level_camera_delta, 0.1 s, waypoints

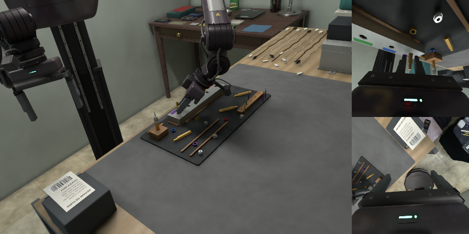R -348 318 594, 12 99 -13, -98 10 -16, 110. L -47 481 810, -63 77 13, -19 0 -98, 20. Base. Camera 539, -7 54 84, 99 13 0

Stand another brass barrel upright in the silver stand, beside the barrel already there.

R499500500501500501500 L500498499500499500500 B500500500
